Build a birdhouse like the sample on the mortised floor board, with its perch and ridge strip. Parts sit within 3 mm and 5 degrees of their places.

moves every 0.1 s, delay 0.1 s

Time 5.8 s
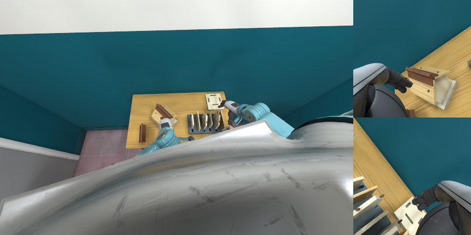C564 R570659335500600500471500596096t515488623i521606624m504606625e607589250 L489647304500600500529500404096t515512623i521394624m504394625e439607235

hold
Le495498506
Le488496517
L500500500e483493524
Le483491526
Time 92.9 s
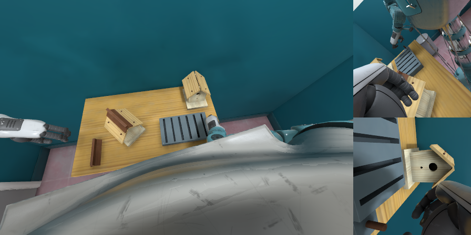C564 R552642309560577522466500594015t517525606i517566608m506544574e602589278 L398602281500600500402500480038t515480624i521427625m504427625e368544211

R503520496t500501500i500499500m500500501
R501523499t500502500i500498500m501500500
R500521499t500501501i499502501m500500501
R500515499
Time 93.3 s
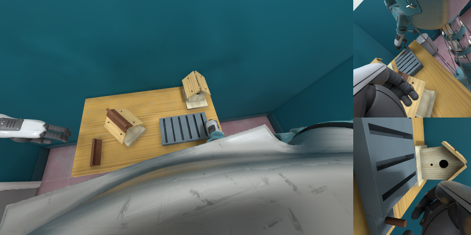C564 R553650307561577521467500595011t517528606i518565607m506543574e602591276 L398602281500600500402500480038t515480624i521427625m504427625e368544211

Ri500501500
R500502500
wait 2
R500500500t500505500i500495500
hold
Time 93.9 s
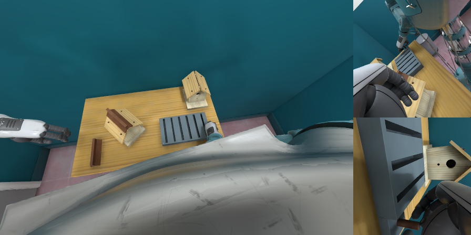C564 R553654307561577521467500594011t517528607i518566608m506543574e601592275 L398602281500600500402500480038t515480624i521427625m504427625e368544211

Ri501495500
Ri501495500
Ri501495500
Rt500502500i500495500
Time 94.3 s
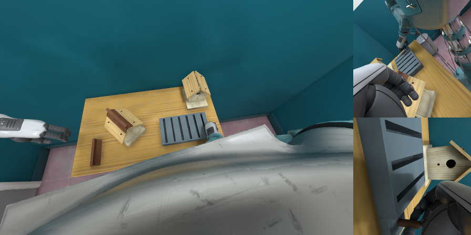C564 R553654307561577521467500594003t517533607i519559608m506543574e601592275 L398602281500600500402500480038t515480624i521427625m504427625e368544211

Rt500503500i500495500
Rt501500499i500499499
Rt501502498i501497498m500500498
Ri501497497m500500497
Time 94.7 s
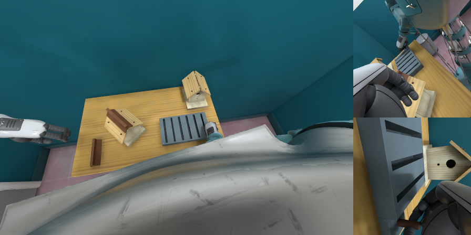C564 R553654307561577521467500594001t517534607i518557609m506543574e601592275 L398602281500600500402500480038t515480624i521427625m504427625e368544211

Rt500504498i500496498m500500497
Ri500496499m500500497
Rm500500497
Rm500500497
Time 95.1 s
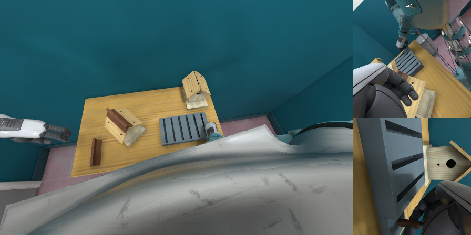C564 R553654307561577521467500594000t518534606i519556608m506544570e601592275 L398602281500600500402500480038t515480624i521427625m504427625e368544211

Rm500500497
hold
R500498500m500500497
R500495500
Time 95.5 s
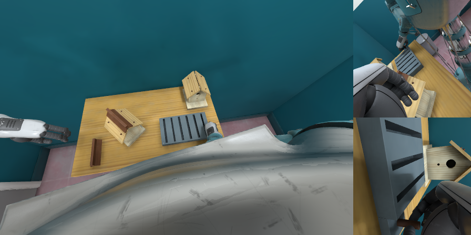C564 R553654307561577521467500594000t518534606i519556608m506544567e601592275 L398602281500600500402500480038t515480624i521427625m504427625e368544211

R500490500
R500486500
R499483503502503504500
R498484506503507508500
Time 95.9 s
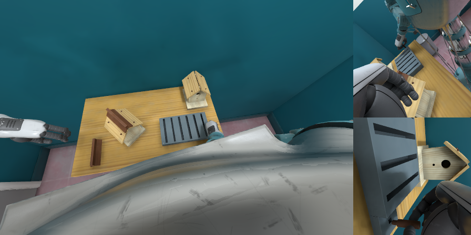C564 R553649308559578521469499595000t517534606i519556608m506544565e602590276 L398602281500600500402500480038t515480624i521427625m504427625e368544211

R496489509505512513500
R494494511507516517500
R493497513508519520500e498502498
R493499514508520521500
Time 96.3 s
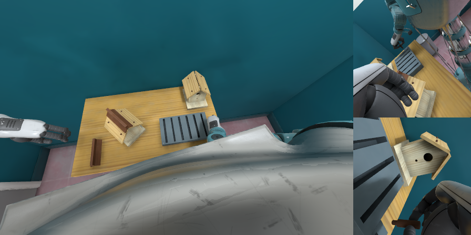C564 R550646312544588517491486599000t517534606i519556608m506544565e603590275 L398602281500600500402500480038t515480624i521427625m504427625e368544211

R493500514508520522500
R493501514509519522500
R493501514509519522500
R494501513508520522500
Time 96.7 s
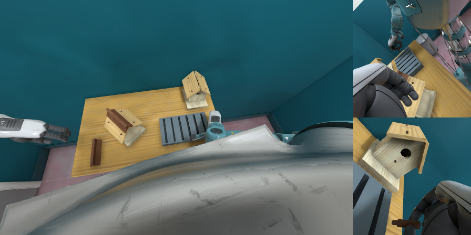C564 R547646317522596518521477595000t517534606i519556608m506544565e602592273 L398602281500600500402500480038t515480624i521427625m504427625e368544211

R493501513508520522500
R493501512509520522500
R493501512509520522500e494506492
R493501512508520522500
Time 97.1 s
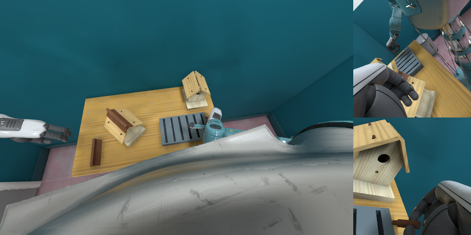C564 R542647324495596528558480579000t517534606i519556608m506544565e599595268 L398602281500600500402500480038t515480624i521427625m504427625e368544211

R493502513508519522500i501496497m500501499
R493502512509519521500
R493502512509520521500
R492503512508520522500
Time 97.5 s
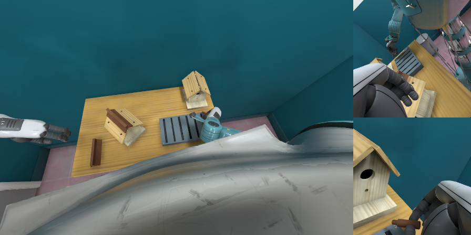C564 R539647329478588542580492560001t517534606i519556608m506544564e596597265 L398602281500600500402500480038t515480624i521427625m504427625e368544211

R492503512508520522500e485509491
R492503512509520522500e484509492
R491502512509520522500e478511485
R491503512508518521500e470513475
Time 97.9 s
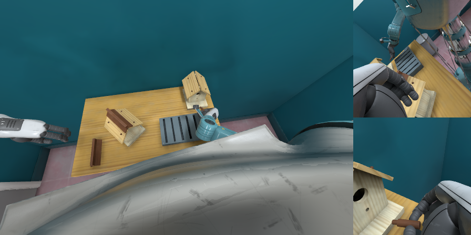C564 R535648335466571562593518531001t517534606i519556608m506545564e587603259 L398602281500600500402500480038t515480624i521427625m504427625e368544211

R492504513506515517500e467512477
R493505515505512512500e469509485
R495506518503507507500e474507496
R496507519e482504505
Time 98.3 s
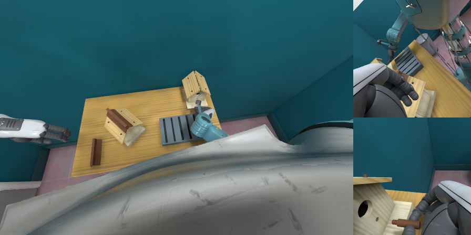C564 R532649341465560572593533517001t517534606i519556608m506545564e577606252 L398602281500600500402500480038t515480624i521427625m504427625e368544211

R497505516
R498503511
R499502506
hold
